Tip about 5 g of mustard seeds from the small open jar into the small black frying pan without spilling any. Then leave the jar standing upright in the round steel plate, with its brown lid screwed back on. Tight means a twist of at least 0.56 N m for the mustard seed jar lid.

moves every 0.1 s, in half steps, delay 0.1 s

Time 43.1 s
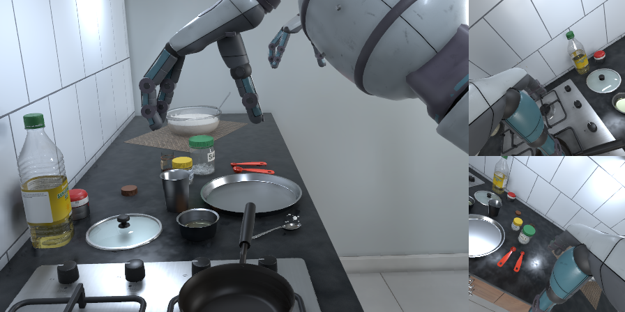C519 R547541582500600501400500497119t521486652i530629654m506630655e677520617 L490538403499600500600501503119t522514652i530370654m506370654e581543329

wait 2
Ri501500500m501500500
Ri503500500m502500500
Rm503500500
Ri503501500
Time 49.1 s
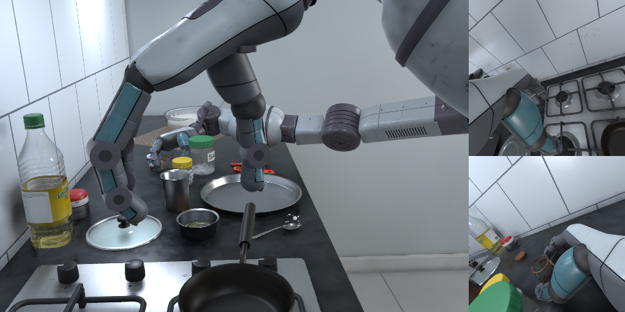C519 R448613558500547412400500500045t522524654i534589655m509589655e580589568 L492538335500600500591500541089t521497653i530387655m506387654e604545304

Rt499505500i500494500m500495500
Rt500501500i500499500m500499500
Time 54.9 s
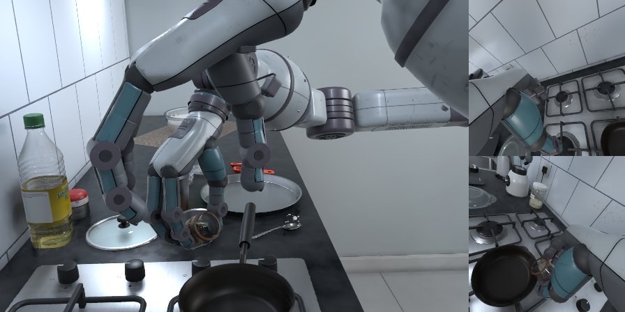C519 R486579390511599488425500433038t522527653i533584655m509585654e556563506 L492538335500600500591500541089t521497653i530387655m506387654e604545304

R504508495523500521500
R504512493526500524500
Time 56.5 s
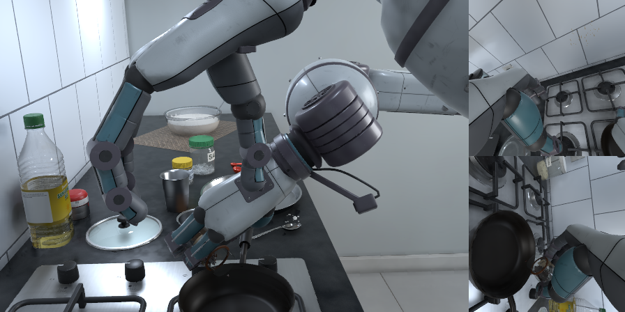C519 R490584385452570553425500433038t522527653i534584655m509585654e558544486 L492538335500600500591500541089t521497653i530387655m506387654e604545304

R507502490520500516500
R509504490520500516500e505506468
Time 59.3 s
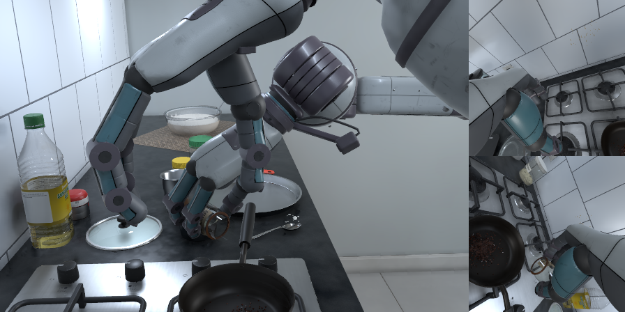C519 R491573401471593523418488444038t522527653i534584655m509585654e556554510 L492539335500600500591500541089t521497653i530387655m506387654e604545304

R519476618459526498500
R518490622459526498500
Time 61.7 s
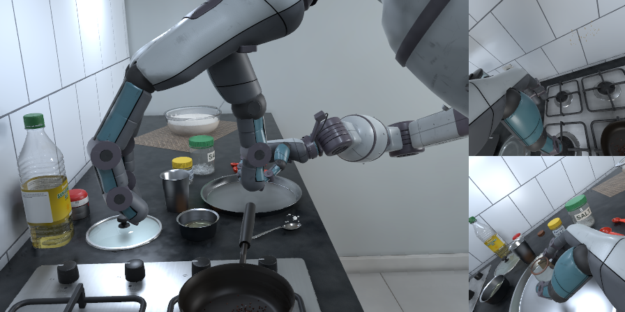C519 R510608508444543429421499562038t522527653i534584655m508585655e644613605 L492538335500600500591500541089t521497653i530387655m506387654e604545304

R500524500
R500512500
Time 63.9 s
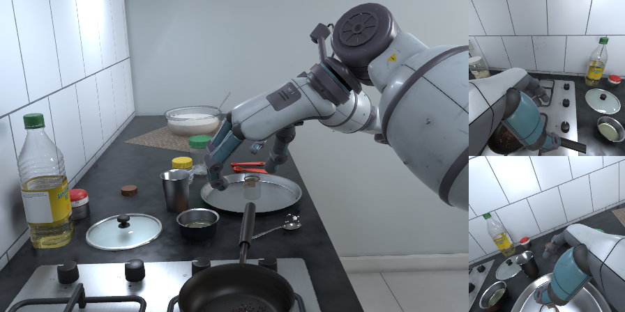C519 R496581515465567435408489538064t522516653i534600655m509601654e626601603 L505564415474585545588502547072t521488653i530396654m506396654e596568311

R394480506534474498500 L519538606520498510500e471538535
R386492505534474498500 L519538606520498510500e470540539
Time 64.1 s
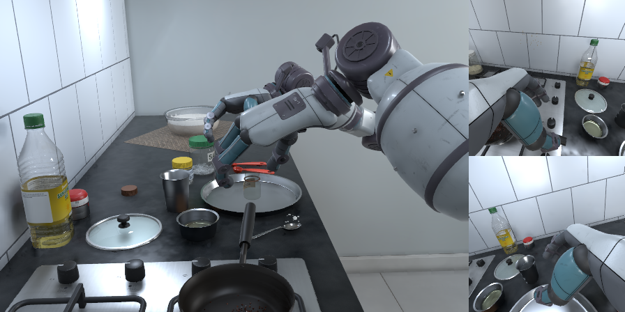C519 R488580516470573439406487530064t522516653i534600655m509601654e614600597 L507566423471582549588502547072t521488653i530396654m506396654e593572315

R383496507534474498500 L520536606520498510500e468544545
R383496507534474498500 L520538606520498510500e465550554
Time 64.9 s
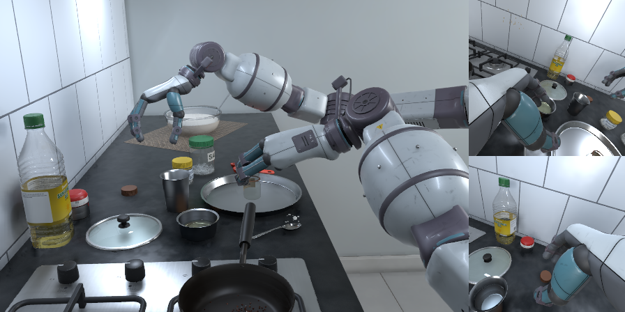C519 R444581520494595471401490486064t522516653i534600655m509601654e574576564 L514584465459562567586501551072t521488653i530396654m506396654e582595338

R422568504536476498500 L517562597519498512500e493576571
R434586505534478498500 L518558595519498512500e498574570
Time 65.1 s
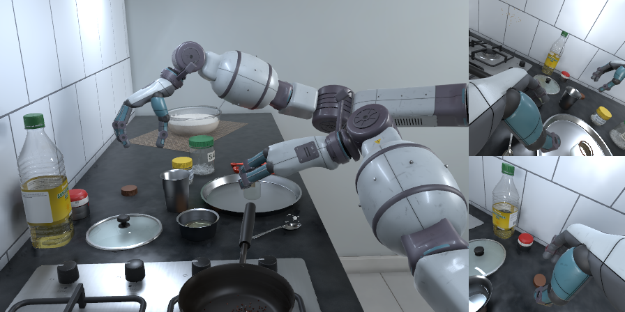C519 R436587520498598482403493476064t522516653i534600655m509601654e568571554 L516590475457556571586501551072t521488653i530396654m506396654e581602346

R444586504532480499500 L516554586518498510500e503568568
R460572503525484499500 L513542567513498506500e505554554
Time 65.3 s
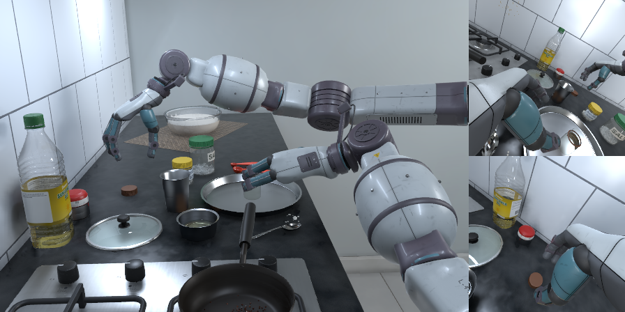C519 R429597521500600494406498466064t522516653i534600655m509601654e563567544 L518596486454548575585500552072t521488653i530396654m506396654e581609353

R472548502518490501500 L510528545509500505500e504536535
R486526504512496502500 L506512523505500504500
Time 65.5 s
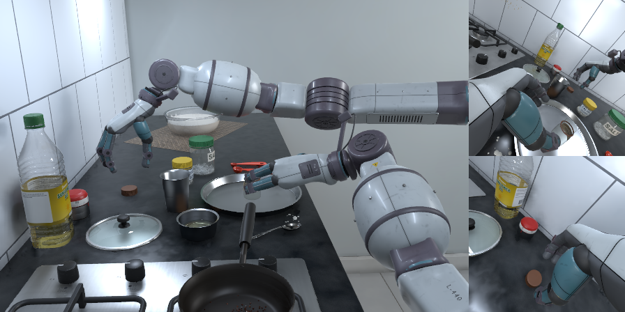C519 R427600521501600498407500464064t522516653i534600655m509601654e561563537 L518598490454546576585500552072t521488653i530396654m506396654e581613357

hold
hold
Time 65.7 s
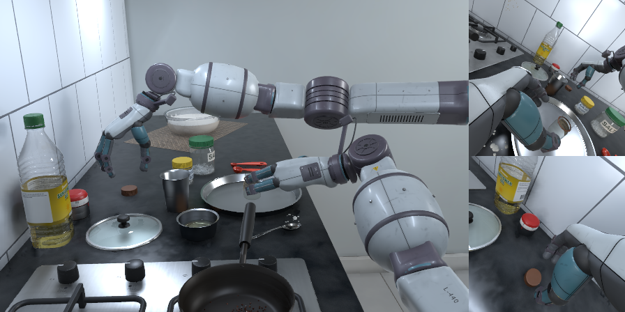C519 R426601522500600500407500463064t522516653i534600655m509601654e560563536 L519598491453545576585500552072t521488653i530396654m506396654e581614358

hold
hold
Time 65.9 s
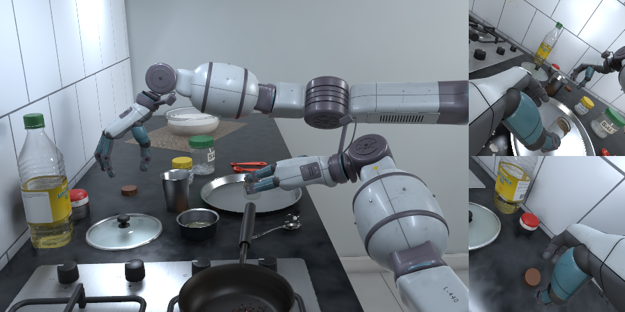C519 R426602522500600500407500463064t522516653i534600655m509601654e561564536 L519598491453545576585500552072t521488653i530396654m506396654e581614357

hold
R501508498t500502500i500498500m500498500 L496506507t500499500i500502500m500502500
R499516496t500505500i500495500m500495500 L491514516t500501500i500501500m499500500
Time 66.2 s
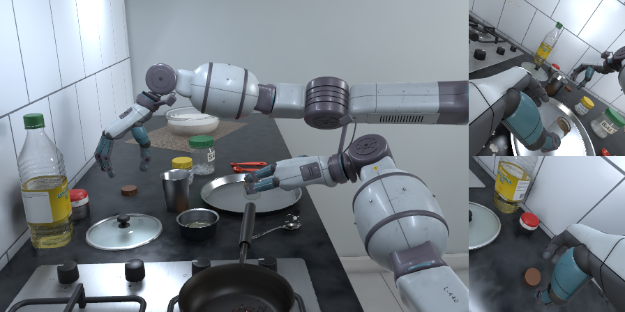C519 R427602522500600501407500463064t522516653i534600655m509601654e561564536 L518599491453545576585500552072t521488653i530396654m506396655e581614358

R500530492 L483526528t500496500i500503500m500501500
R499540489i500499500m500499500 L478534537t500499500i500501500m500501500e495510532
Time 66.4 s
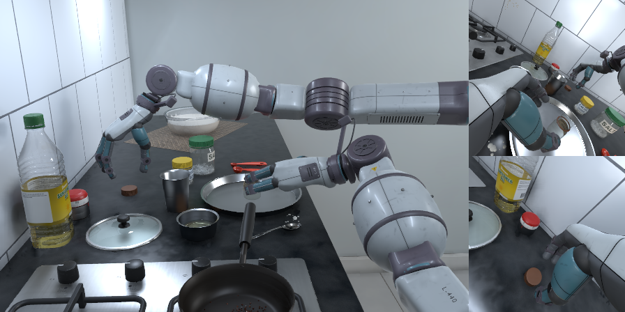C519 R427604521500600501407500463057t522519654i534596655m509597654e561566536 L517601494453545576585500552071t521488653i530397654m506396655e581616360

R501544490498500499500t500507499i500497499m500497499 L475536541t500496500i500502500m500503500
R500540492t499500500i500499500m500499500 L478532539t500497500i500503500m500502500
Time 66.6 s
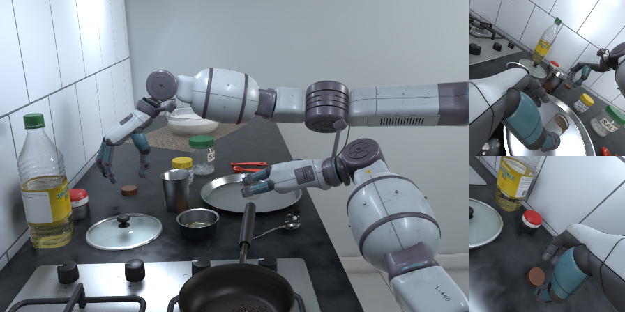C519 R427608520500600501407500464056t522520653i534596655m509597654e561568536 L515604497453545576585500552069t521486654i530398654m506397655e580616364

R502532494 L480524532t500499500i500501500
R501528496t499500500i500499500m500499500 L486518525t500499500i500501500m500501500
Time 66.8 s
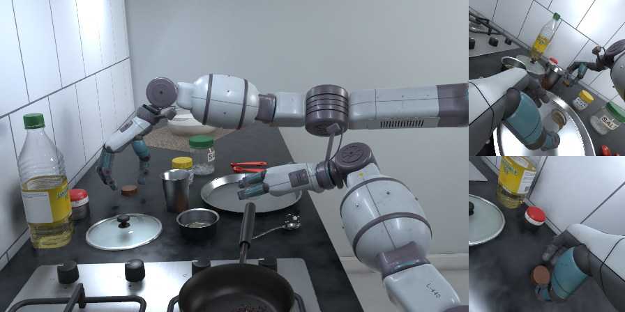C519 R427613519500600500407500463053t521522653i534595655m509595654e561570536 L512607501453545576585500552065t521484654i530400655m506398655e580618367

R500518500t500505500i500495500m500496500 L489510517e495500515
R500512500t500505500i500495500m500495500 L492508512m500501500e495496509
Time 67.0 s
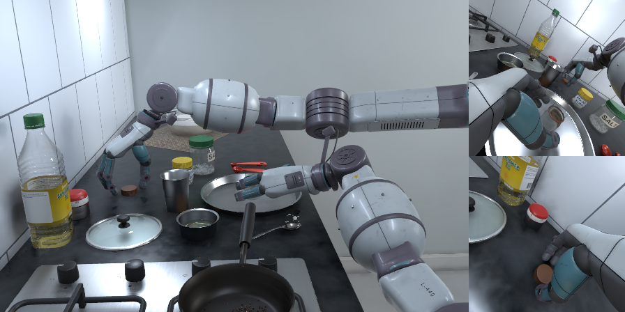C519 R427615519500600500407500463052t521522653i534594655m509595654e561572536 L511608503453545576585500552065t521484654i530400655m506399655e580618369

R500508500t500505500i500495500m500495500
Rt500505500i500495500m500495500
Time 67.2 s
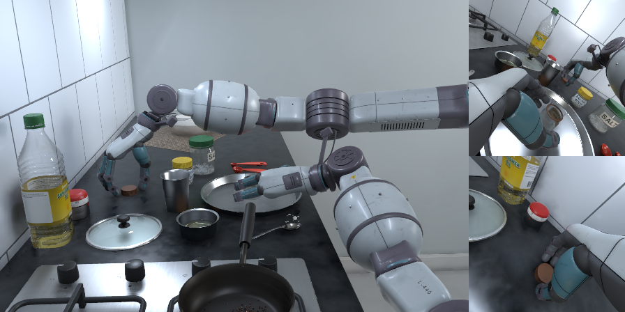C519 R427615519500600500407500463047t521524653i534591655m509591654e561571536 L511609504453545576585501552064t521484654i530400655m506399655e579618370

Rt501505500i500495500m500495500
Rt501506500i500495500m500495500
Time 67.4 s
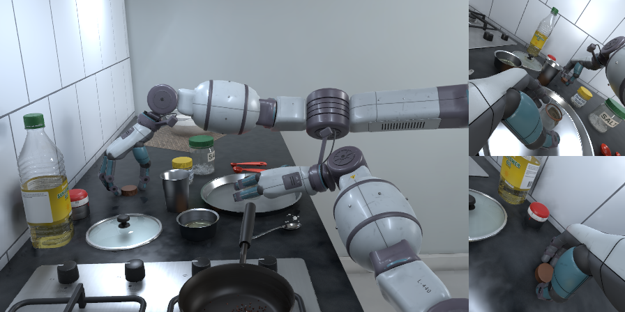C519 R427614519500600500407500463042t521525654i534587655m509587654e561571536 L511609504453545576585501552064t521484654i530400655m506399655e579618370

Rt501506500i500494500m500495500
Rt501507500i500494500m500495501
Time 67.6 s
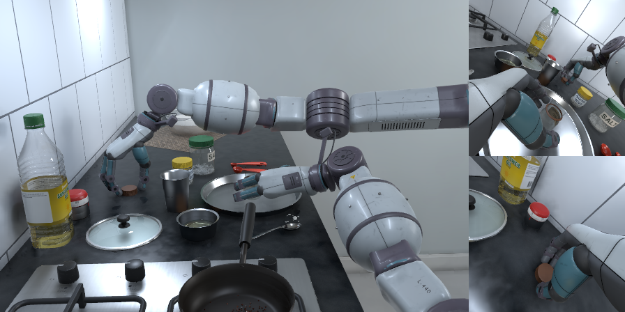C519 R427614519501600500407500463038t521526654i534584655m509584654e561571536 L511609504453545576585500552064t521484654i530400655m506399655e579618370

Rt500502499i500494499m500495500
Rt501505499i500498500m500500499
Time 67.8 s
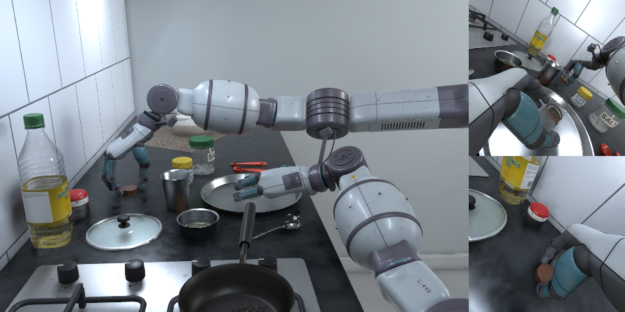C519 R427614519500600500407500463036t521526654i534582655m509582655e561571536 L511609504453545576585500552064t521484654i530400655m506399655e579618370

Rt501510498i499497499m500499499
Rt502516498i499496499m500497499
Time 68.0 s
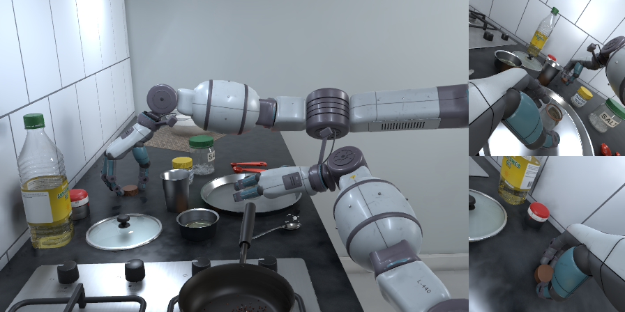C519 R427614519500600500407500463036t521526654i534581655m509582654e561571536 L511609504453545576585500552064t521484654i530400655m506399655e579618370

R499506502t502519496i499494498m499494498 Lt500499500i500502500m500502500
R498496501t503526494i499489497m499490496 L498502501t500500499i500501500m500501500
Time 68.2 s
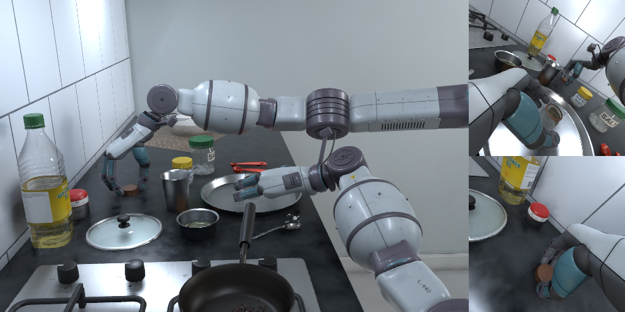C519 R427614519500600500407500463034t521528653i534582655m509583654e561571536 L511609504453545576585500552064t521484654i530400655m506400655e579618370

R500480500500498500500t503527493i498487496m499489496 L498504501t500494500i500504500m500502500
R507454498499488502500t502527493i498485496m500488496 L499504502t500499500i500501500
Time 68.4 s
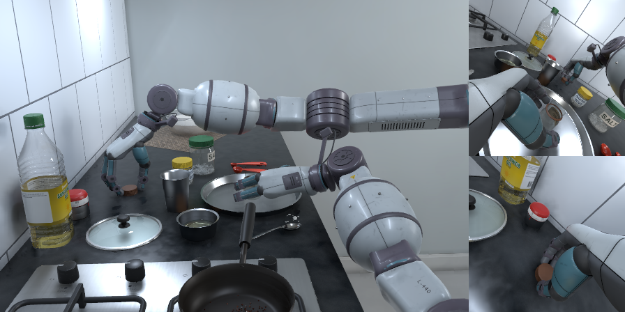C519 R427614519501600500407500463033t521530653i534582655m509582654e561571536 L510609504453545576585500552062t522484653i530401655m506400655e579618370

R518432497499474502500 L502504501t500496500i500504500m500505500
R532424497500456500500 Lt500496500i500505500m500505500
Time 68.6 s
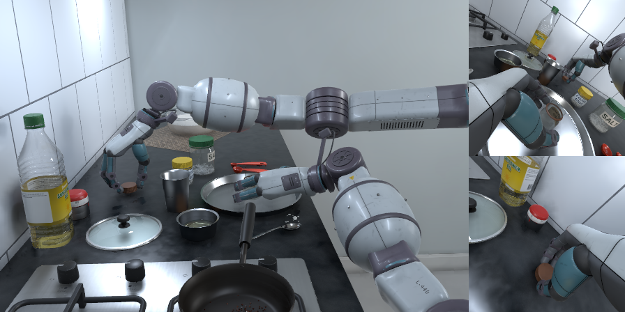C519 R428609519500600500409500458032t521530653i534582655m509582654e561568537 L510610504453545576585500552059t522481653i530403655m506402655e580618370

R542428494500442500500 Lm500505500
R548434492500432500500 Lt500496500i500505500m500505500
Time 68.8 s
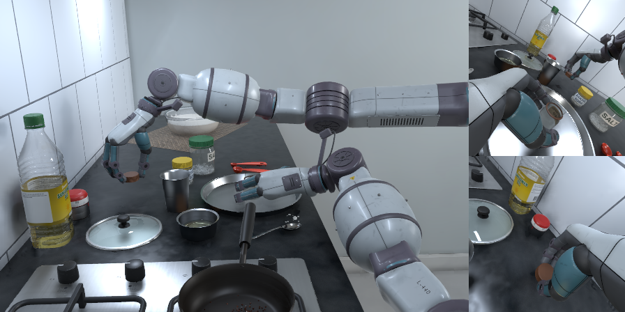C519 R432599518499600500420499439032t521530653i534582655m509582654e561564537 L511610504453545576585500552051t522478653i530407655m506406655e580618370

R554444493501428498500 Lt500496500i500505500m500505500
R564456490501426498500 Lt500496500i500505500m500505500
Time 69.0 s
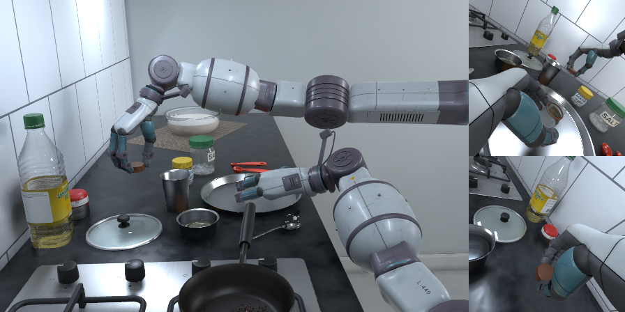C519 R436595518499600500433499426032t521530653i534582655m509582654e560559535 L510610504453545576585500552048t522477653i530409655m506408655e580618370

R572470488499426498500 Lt500496500i500505500m500505500
R579488488499426498500 Lt500496500i500505500m500505500
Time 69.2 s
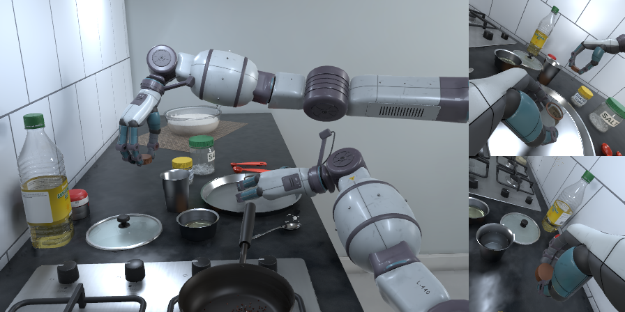C519 R444590516498600500460500409032t521530653i534582655m509582654e560555534 L511610504453545576585500552041t522474653i530413655m506412655e580618370

R583496489499426496500 Lt500501500i501500500m500505500
R585504488501426496500 Li500499500m500505500
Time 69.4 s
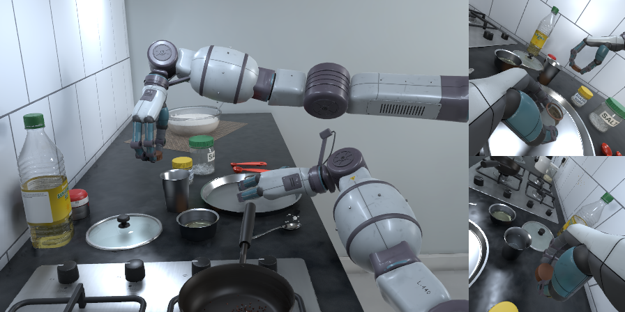C519 R450589516498600500478499403032t521530653i534582655m509582654e560557535 L510610504453545576585500552039t522474654i530414655m506414655e580618370

R586502486501426496500e505520512 Lt500493499i500505499m500501499
R588502486501426496500e506524516 Lt501482496i499511497m500503498
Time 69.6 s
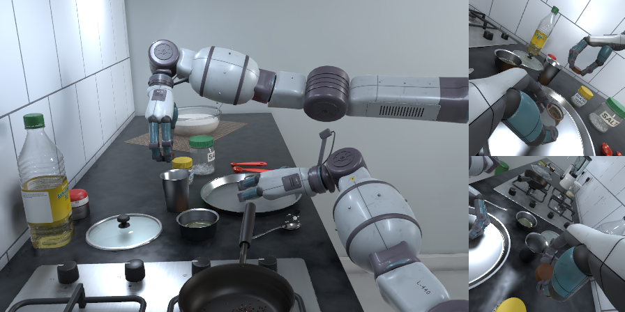C519 R460590514498600500509500400032t521530653i534582655m509582654e561560537 L510610504453545576585500552039t522475653i530414655m506416655e580618370

R584500490501428496500e508514523 Lt501479496i500513497m500504498
R572500490499436498500e511492534 Lm500506498
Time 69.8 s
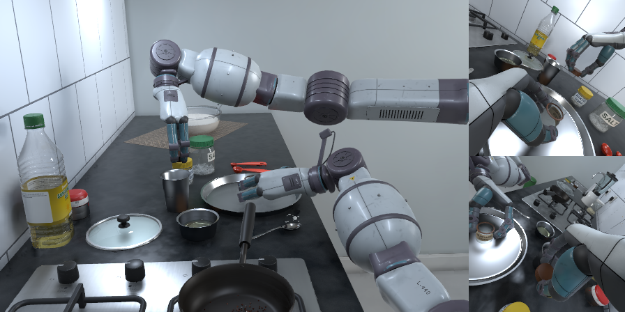C519 R467589513498600500528501404032t521530653i534582655m509582654e562562540 L510610504453545576585500552037t522472653i530415654m506415654e580619370

R561500491499446496500e513468539 Lt501481496
R558500494499450496500e515456542 Lt501480496i499513497
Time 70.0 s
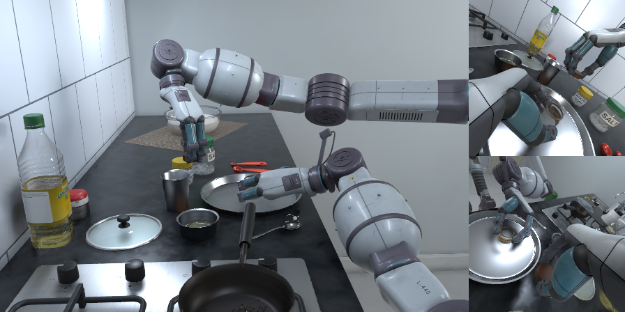C519 R474589512498600500548501412032t521530653i534582655m509582654e563560545 L510610504453545576585500552036t522472653i530415654m506416654e580618370

R561500491501446496500e519446541
R567500491501442498500e518438543 Lt502480495i499514497m500507498
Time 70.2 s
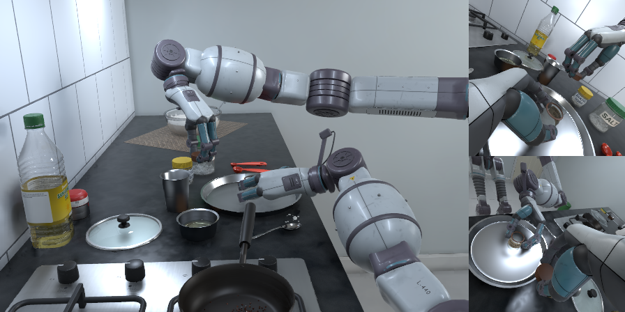C519 R481589511498600500567501425032t521530653i534582655m509582654e565555550 L510610504453545576585500552036t522472653i530415654m506415654e580619370

R574500489501436498500e521426540 Lt502479495
R580502491499430498500e523420534 Li500515496e500498500
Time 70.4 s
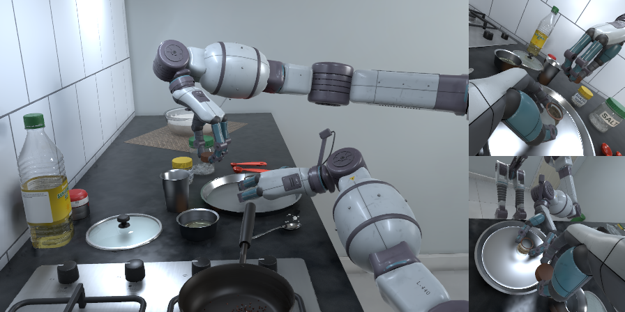C519 R488589509498600501581502442032t521530653i534582655m509582654e567548554 L510610504453545576585500552036t522472653i529415655m505416654e580618370

R584504490499428496500e523418528 Lt502478495e500500500
R584504492501428496500e523424521
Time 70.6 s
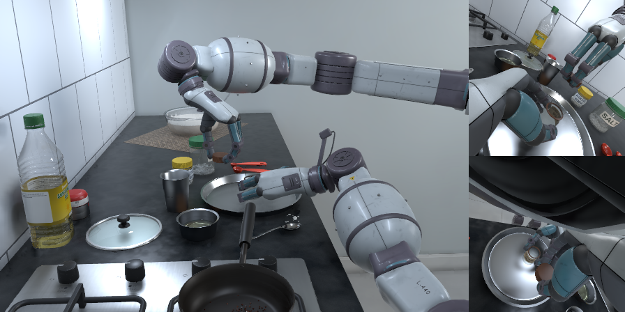C519 R495590509498600500591502458032t521530653i534582655m509582654e570540557 L510610504453545576585500552036t522472653i530415655m505416654e580618370

R574510491501436496500e522440517 Lt502477494i500516496
R561516493501448496500e515464513 Lm501507498
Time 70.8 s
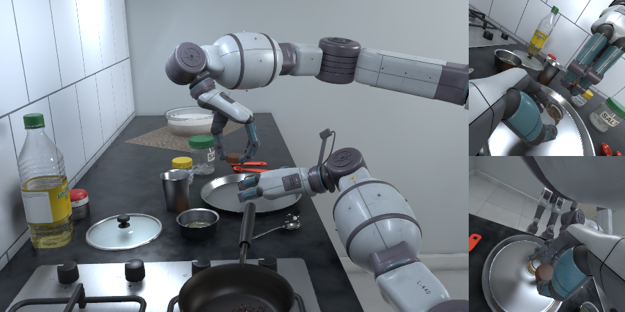C519 R503590508499600500598501482032t521530653i534582655m509582654e572533560 L510610504453545576585500552036t522472653i530415655m505416654e580619370

R539518495501466498500e510480509 Lt502476494
R520520497501482498500e504488501 Lm500508498
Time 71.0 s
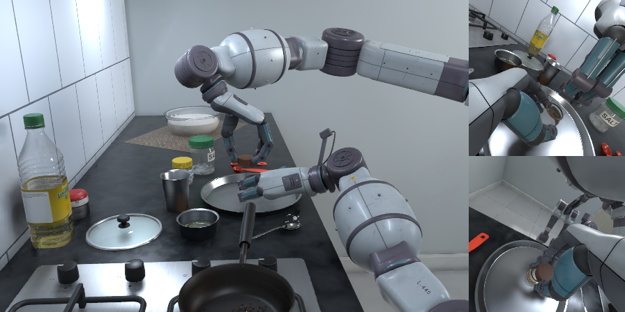C519 R509592507499600500600501498032t521530653i534582655m509582654e574531561 L511610504453545576585500552036t522472653i530415655m506416654e580618370

R506514500 Lt502475493i499517495m500508497
hold
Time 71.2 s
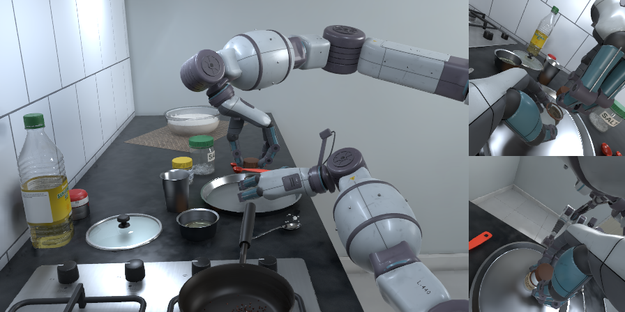C519 R510594507499600500600501503032t521530653i534582655m509582654e574530561 L511610504453545576585500552036t522472653i530415655m506416654e580618370

R500500500
hold
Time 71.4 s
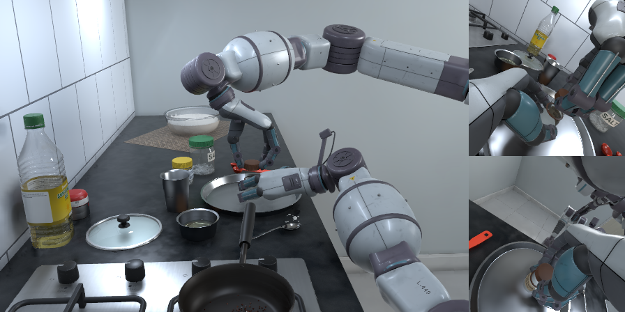C519 R510594507500600500600500503032t521530653i534582655m509582654e574530561 L510610504453545576585500552036t522472653i530415654m506416654e580618370

hold
R500504500t503524494i498487496m499490496
R500508500t503520495i498490497m499492497
